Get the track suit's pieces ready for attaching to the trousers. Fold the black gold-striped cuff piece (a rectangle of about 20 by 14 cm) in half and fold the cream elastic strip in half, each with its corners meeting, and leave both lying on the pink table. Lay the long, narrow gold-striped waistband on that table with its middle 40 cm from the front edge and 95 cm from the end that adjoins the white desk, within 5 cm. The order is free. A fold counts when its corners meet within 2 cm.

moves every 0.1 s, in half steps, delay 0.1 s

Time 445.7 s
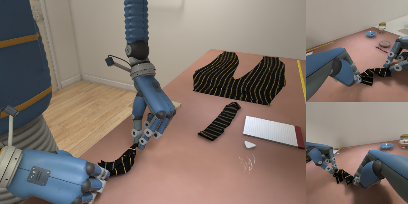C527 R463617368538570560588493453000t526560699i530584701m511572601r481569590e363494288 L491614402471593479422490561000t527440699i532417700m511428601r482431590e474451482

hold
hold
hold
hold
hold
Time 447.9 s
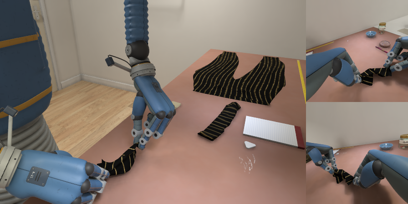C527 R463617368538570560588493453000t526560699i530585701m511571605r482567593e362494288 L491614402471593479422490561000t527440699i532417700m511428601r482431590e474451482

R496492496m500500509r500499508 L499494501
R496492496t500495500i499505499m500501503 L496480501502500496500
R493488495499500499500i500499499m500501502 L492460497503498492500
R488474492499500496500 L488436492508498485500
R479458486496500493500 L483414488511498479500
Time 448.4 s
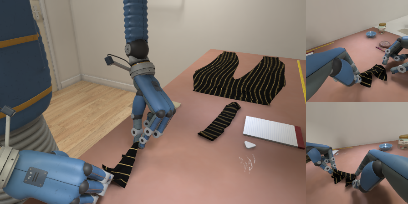C527 R462617367538570560588493453010t527550698i528601700m511570619r482565607e361493287 L491613402472594479422490561000t527440699i532417700m511428601r482431590e473449480

R472444482495500488500 L481402488514498476500
R470438479493500487500t500501500 L479396486515498475500
R471438481493500487500 L479396486517498474500
R474444483 L478398485519498474500
R482460489496498493500 L478402485522496474500
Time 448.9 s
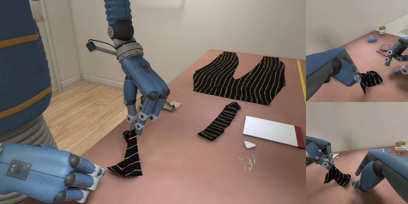C527 R458609363542570558587487453010t526550698i529600700m511570620r482565607e354488284 L489598400485598484419497559000t527440699i532417700m511428601r482431590e452429463

L478406485524496475500e323438400
L481418488522494477500e339454417
L483428488519496479500e364468435
R501496504 L483438491519496482500e393476458
L483444491516498485500e422478480
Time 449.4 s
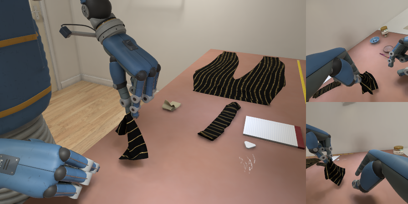C527 R456603361544570557587482454009t526550698i529600700m511570620r482565607e350486282 L486581397501600497418503557000t527440699i532417700m511428601r482431590e420416446

L485446490516498485500e445478497
L482448489515498486500e460478507
L483450491515498486500e467480509
L483452491513498488500e473482509
L485458492512498489500e480486508
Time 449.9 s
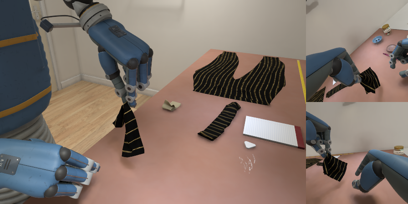C527 R456603361544569557587482454009t526550698i529600700m511570620r482565607e350486283 L484570396513599508417506555000t527440699i532417700m511428601r482431590e407411445

L489470497e489494502
Le496500498
Le500504494
Le505506493
Le503508492
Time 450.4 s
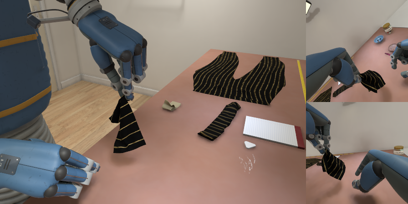C527 R456603361544569557587482454009t526550698i529600700m511570620r482565607e350486283 L482565395518598513416508554000t527440699i532417700m511428601r482431590e404408447

R497496503 Le503508492
Le503508492
Le502508490
Le502508490
Le502508490
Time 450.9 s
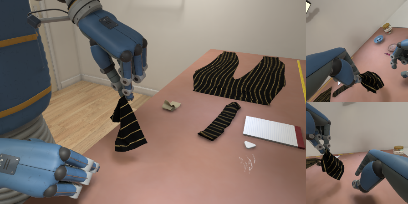C527 R456603361544569557587482454009t526550698i529600700m511570620r482565607e350486282 L482565395517598513417507555000t527440699i532417700m511428601r482431590e404408447

Le505508490
L500498506
hold
hold
hold
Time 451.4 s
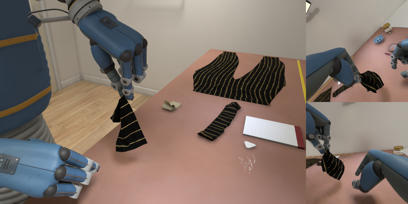C527 R456603361544569557587482454009t526550698i529600700m511570620r482565607e350486282 L482565395517598513417507555000t527440699i532417700m511428601r482431590e404408447

hold
hold
hold
hold
hold
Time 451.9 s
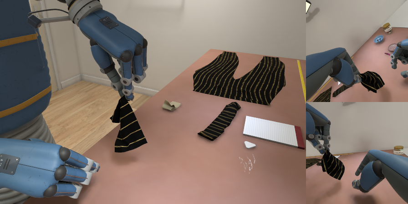C527 R456603361544569557587482454009t526550698i529600700m511570620r482565607e350486282 L482565395517598513417507555000t527440699i532417700m511428601r482431590e405408447

hold
hold
hold
hold
hold
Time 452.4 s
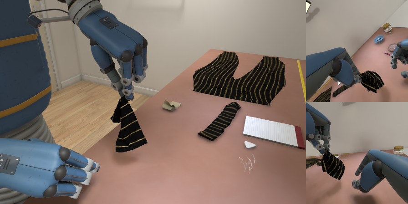C527 R456603361544569557587482454009t526550698i529600700m511570620r482565607e350486282 L483565395517598513417507555000t527440699i532417700m511428601r482431590e405408447

hold
hold
hold
hold
hold
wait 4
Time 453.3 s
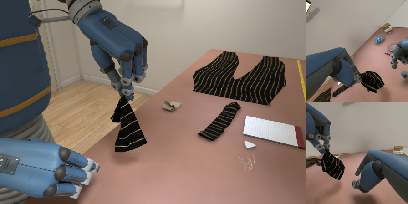C527 R456603361544569557587482454009t526550698i529600700m511570620r482565607e350486282 L483565395517598513417507555000t527440699i532417700m511428601r482431590e405408447

hold
hold
hold
hold
hold
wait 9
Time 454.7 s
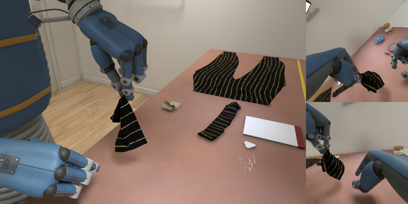C527 R456603361544569557587482454009t526550698i529600700m511570620r482565607e350486282 L482565395517598513417507555000t527440699i532417700m511428601r482431590e405408447

hold
hold
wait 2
R510492505500494503500 L498498504500506500500e527504508
R522486509500488506500 L498498504500514500500e558500531
R543476514500476508500 L497498506500526500500e601496565
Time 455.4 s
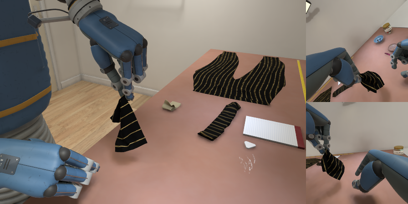C527 R456603361544570557587482454009t526550698i529600700m511570620r482565607e350486282 L482565395517598513417507555000t527440699i532417700m511428601r482431590e405408448

R559468519498466510500 L500498506500536500500
R571462521498458513500 L500498508499544501500
R574460524497454514500 L500498506499550501500
R569462521497458514500 L498498507499548501500
R558468512495464513500e469616485 L498498507499542501500
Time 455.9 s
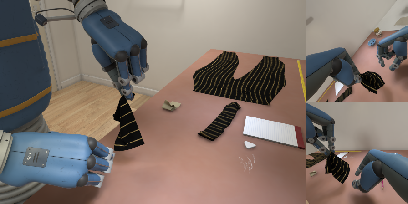C527 R466598366526572565596489474009t526550698i529600700m511570620r482565607e352483284 L483565395520597510431507572000t527440699i532417700m511428601r482431590e423406462

R549474503495470510500e471638489 L498498507499538501500
R545476499497468508500e484646501 L497498506499540501500
R542476502500464508500 L498498507499546501500
R541478506501458510500 L498498507500548503500
R538478511501456510500 L501498507500548503500
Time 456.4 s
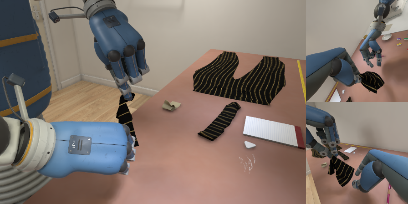C527 R475594368501575566600498500009t526550698i529600700m511570620r482565607e349503282 L482565395523597504454507588000t527441699i532418700m511428601r482431590e439408478

R536480516502454511500 L501498507499540501500
R536480518501454513500 L501498507499532501500
R536480518499452514500 L500496506497520503500
R536480518498452513500
R535482520498452513500
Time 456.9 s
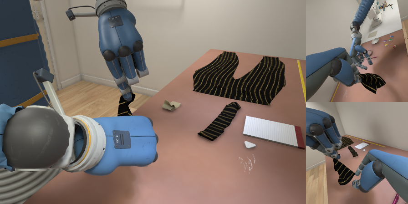C527 R480591369475573563595507530009t526550698i529600700m511570620r482565607e365513292 L483565395523597499478507597000t527441699i532418700m511428601r482431590e450412492

R532484520497452514500
R526488519497456514500
R518490519495462513500
R508494520497472508500
R496500523496482504500
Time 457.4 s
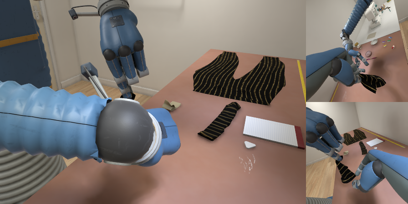C527 R485589371451570552581514557009t526550698i529600700m511570620r482565607e390514312 L483565396521598498479507598000t527441699i532418700m511428601r482431590e452413494

R486506524e526516536
R479512522
R477514522 L497498500
R475516520
R475514520
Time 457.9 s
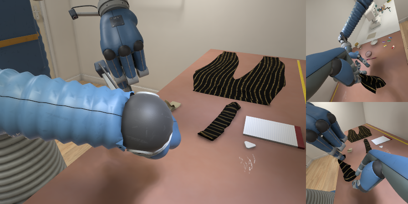C527 R484590375445570546576517563009t526550698i529600700m511570620r482565607e394516317 L483565396521598497479507598000t527441699i532418700m511428601r482431590e452413495

R475516520
R475514520
R475514520
R480510513
hold
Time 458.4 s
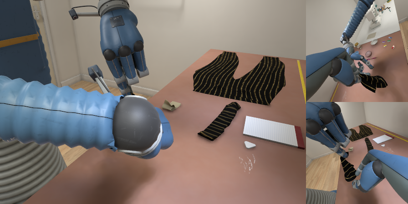C527 R479594379445570546576517563009t526550698i529600700m511570620r482565607e390517314 L483565396521598497479507598000t527441699i532418700m511428601r482431590e452414494

hold
hold
hold
hold
hold
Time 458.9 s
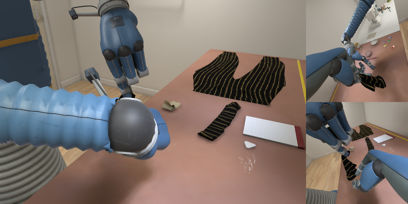C527 R478595380446570546576517563009t526550698i529600700m511570620r482565607e389517313 L483565396521598497479507598000t527441699i532418700m511428601r482431590e452414494

L497496500
hold
hold
Rt500504500i500496500
hold
Rt500504500i501496500
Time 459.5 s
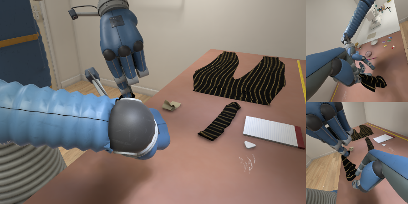C527 R478595380446570546576517563008t526551698i529599700m511570620r482565607e389517313 L483565395521598497479507598000t527441699i532418700m511428601r482431590e452413494

Rt500504500i501496500
Ri501496500
Rt500503500i500496500
Rt500504500i500496500
Ri500496500
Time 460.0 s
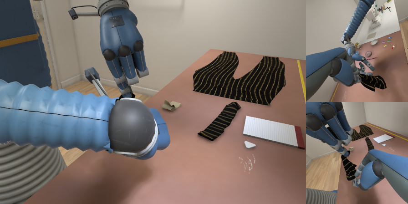C527 R478595380446570546576517563000t527556698i530593700m511570620r482565607e389517313 L483565395521598497479507598000t527441699i532418700m511428601r482431590e452413494

Rt500504500i501496500
Rt500504500i501496500
Rt499504500i500496500
Rt499504500i500496500
Rt499504500i500495500
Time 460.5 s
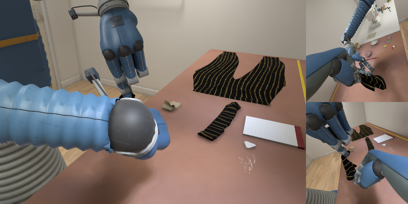C527 R478595380446570546576517563000t527563698i530587700m511570620r482565607e389517313 L483565395521598497479507598000t527441699i532418700m511428601r482431590e452413494

Rt500505500i501494499
Rt500506500
Rt501504499i501496499
Rt501509497i502491497m500500498r500500498
Rt501514495i502486495m500499495r500500495
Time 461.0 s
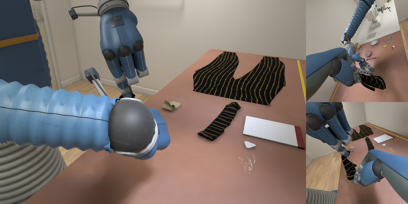C527 R478595380446570546576517563000t526564699i530585701m511570620r482565607e389517313 L483565395521598497479507598000t527441699i532418700m511428601r482431590e452413494

Rt501517494i502483494m500499495
Rm500500495r500500495
Rt500502499i500499499m500500495r500500495
Rt500500499i500501500m500501497r500501497
Rm500500502r500500502
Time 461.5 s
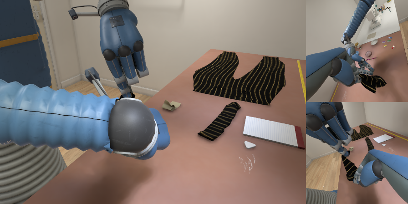C527 R478595380446570546576517563000t526565698i530584701m511570613r482565600e389517313 L483565395521598497479507598000t527441699i532418700m511428601r482431590e452413494

Rt501503498i501496499
Rt501504499m500500501r500500501
Rm500500498r500501498
Rm500500497
Rr500500498
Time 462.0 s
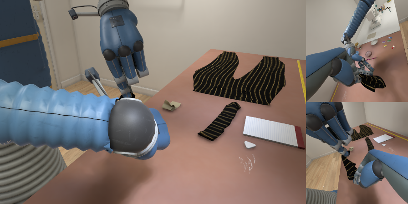C527 R478595380446570546576517563000t526564698i531586701m511570612r482566599e389517313 L483565395521598497479507598000t527441699i532418700m511428601r482431590e452413494

Rm500500498
Ri501497499
hold
Rt501503499
Ri500497499
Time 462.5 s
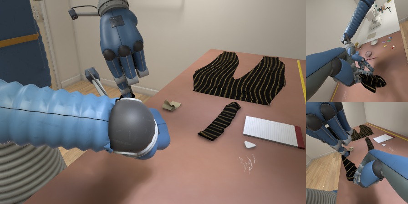C527 R478595380446570546576517563000t526564698i531586701m511570610r482566598e389517313 L483565395521598497479507598000t527441699i532418700m511428601r482431590e452413494

hold
Rt500503499
hold
hold
Ri501498499
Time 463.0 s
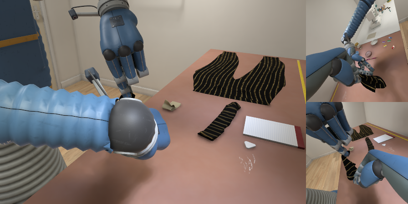C527 R478595380446570546576517563000t526564698i531586701m511570610r482566598e389517313 L483565395521598497479507598000t527441699i532418700m511428601r482431590e452413494

hold
Rt500502499
hold
hold
hold
hold
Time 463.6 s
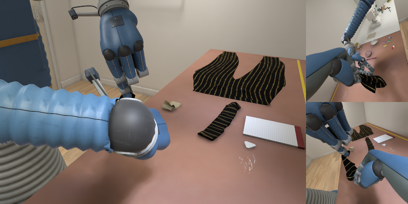C527 R478595380446570546576517563000t526564697i531586700m511570610r482566598e389517313 L483565395521598497479507598000t527441699i532418700m511428601r482431590e452413494

hold
R493494495499506499500 L499498501499498501500
R489492491499512496500 L499500501497494503500
R482488481497522491500 L500504503494486508500
R477484475496532487500 L500508503492480512500
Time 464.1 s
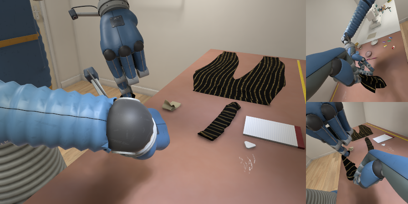C527 R478595379447570547577517562000t526564697i531586700m511570610r482566598e388517311 L483565395521598497478507597000t527441699i532418700m511428601r482431590e452414494

R471480469495540483500 L503512503489474518500
R469476466495546480500e382476402 L503514503488472519500
R469474466495548480500e379474411 L504516504488468522500
R467476468495548480500 L503518506488468522500
R470474471495548480500 L504520507488468522500
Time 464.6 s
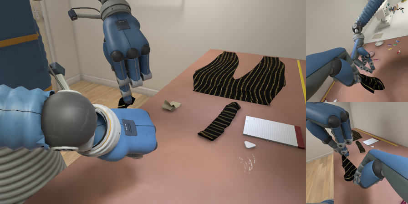C527 R475593375463576554589512544000t526564697i531586700m511570610r482566598e369511294 L483567395512599494465510593000t526441699i532418700m511428601r482431590e457418498

R468476475495546480500 L504522507486468521500e547552524
R471476481495544483500 L504522507485470516500e548556532
R475478485493540487500e454418474 L503520509485472514500e548558534
R479480489492534491500e478410488 L503518509485474511500
R485482495490528495500e501414501 L503514509487478509500
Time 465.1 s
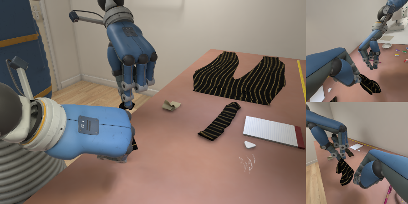C527 R471590369494582557599500511000t526564697i531586700m511570610r482566598e350498283 L483572396500599486443511582000t526440699i532418700m511428601r482431590e464425503

R486484499492522497500e508426506 L501512507488482508500
R484488504492518500500e510450507 L501512507490486507500
R486490502492516500500e497478500 L500510506491486505500
R483490505492520500500e481520491 L500512506490484507500
R481488506489528497500e467564485 L497516506488480508500
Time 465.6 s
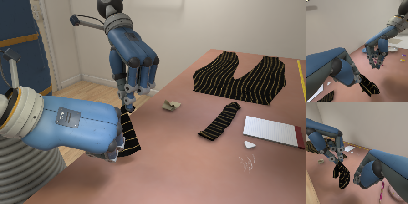C527 R470587367506585553600497494000t526564697i531586700m511570610r482566598e348485282 L483575396497598479433514573000t526440699i532418700m511428601r482431590e470433509

R483484505487534495500e458588484 L500522508485474511500e526542511
R486480499485542492500e465592489 L501528510483470513500e541578530
R487476495483544491500 L501528510480468513500e544586533
R486478497483544491500 L500528508483470513500e545592537
R489478500485540492500 L501524510484474512500e534578528
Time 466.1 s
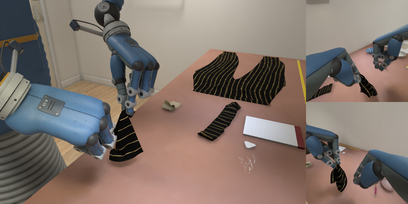C527 R467586366518589543596493473000t526564697i531586700m511570610r482566598e340499279 L483579397494595469421515560000t526440699i532418700m511428601r482431590e476443514

R490484501488532492500 L501518507487480509500e525562518
R493488501490522495500 L500514506490486507500e517544509
R494494503 Le510530502
hold
hold
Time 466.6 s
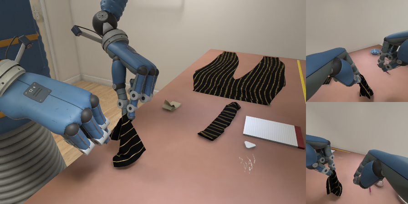C527 R466583365531590531588486454000t526564697i531586700m511570610r482566598e342505280 L484583397494592461413514548000t526440699i532418700m511428601r482431590e481454518

hold
hold
R499498501500500500500
hold
hold
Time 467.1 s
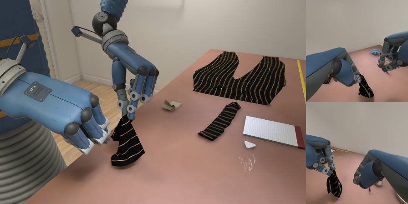C527 R466583365531590530587486454000t526564697i531586700m511570610r482566598e343505280 L484583397494592460413514547000t526440699i532418700m511428601r482431590e481454519

hold
hold
hold
hold
hold
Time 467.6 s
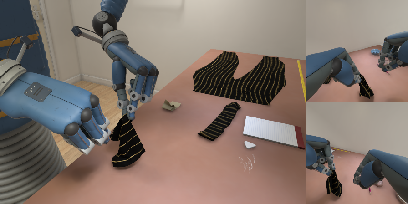C527 R466583365531590530587486454000t526564697i531586700m511570610r482566598e343505280 L484583397494592460413514547000t526440699i532418700m511428601r482431590e481454519

hold
hold
hold
hold
hold
hold
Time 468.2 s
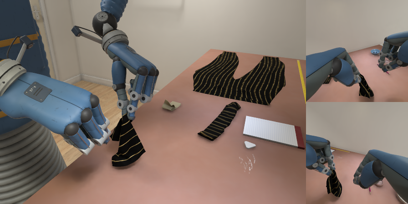C527 R466583365531590530587486454000t526564697i531586700m511570610r482566598e343505280 L484583397494592460413514547000t526440699i532418700m511428601r482431590e481454519

L499496501500498500500
hold
hold
hold
hold
hold
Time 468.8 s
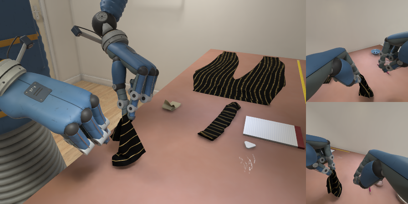C527 R466583365531590530587486454000t526564697i531586700m511570610r482566598e343505280 L484583397494592460412514546000t526440699i532418700m511428601r482431590e481454519

hold
hold
hold
hold
hold
hold
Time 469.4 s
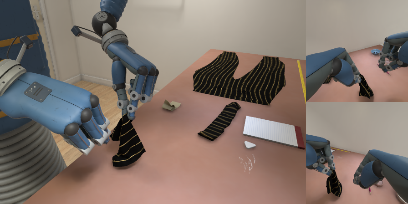C527 R466583365531590530587486454000t526564697i531586700m511570610r482566598e343505280 L484583397494592460412514546000t526440699i532418700m511428601r482431590e481454519

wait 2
R500500500503494500500 L497494500503506497500
R503502497506488500500t500496500i499504501m500500503r500500502 L497490500506510495500
R507508490510476502500t500487500i498513501m500500507r500499506 L497484497512520489500
R512512486513466502500t500481501i497520502m500500509r500499508 L496478496515526484500
R515514484517458501500t500485500i498514499 L496472493518534481500
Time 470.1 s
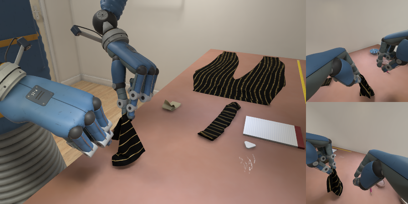C527 R467584365529590533590487458000t526560697i531591701m511570613r482565601e341504280 L483582397494593463415515550000t526440699i532418700m511428601r482431590e480452518

R518514481520456501500t500493500 L496470493519536479500
R516512482518460499500 L495472494519534479500
R516508488517464501500 L494474497516530482500e472448464
R514504492514470498500t500501500 L496478498515526484500e474456466
R515504502513474499500 L497480500512522486500e480466472
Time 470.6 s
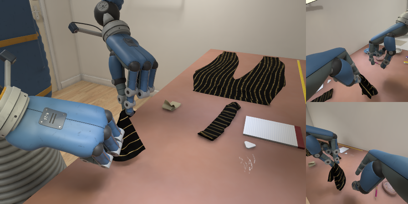C527 R468588363514585551599493485016t526545698i529604700m511570619r482565606e340495279 L483578396500597476431517570000t525441699i532418700m511428601r482431590e474440511

R515506508510480499500 L497484500509518489500e483474475
R516502494506484500500 L499486501509514492500e485478478
R516496477501490499500 L497486500507514493500e484478477
R514494471500490500500 L497486500507512493500e485480475
R508494476501488501500 L496486498507514493500
